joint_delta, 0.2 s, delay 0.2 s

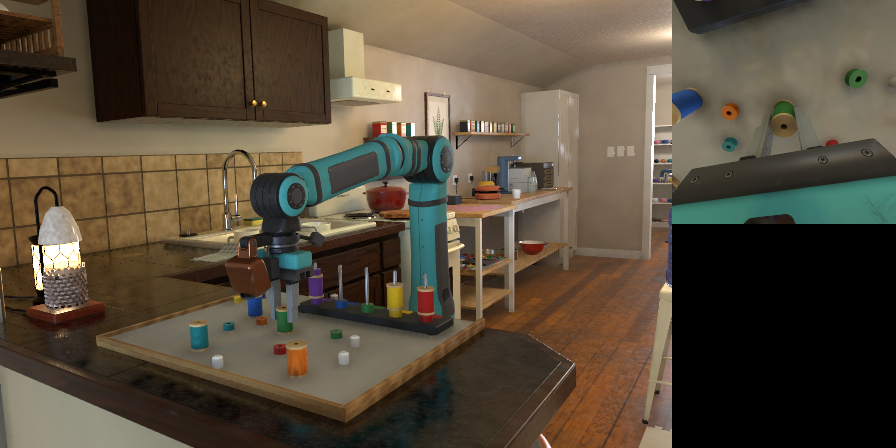R joints -21 -2 103 1 80 -2, 580 228 48, 0 0 -100, -39 92 0, 30. Camera 1010 1173 337, -50 -86 -12, -86 51 -4

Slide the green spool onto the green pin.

R491483478499538509490
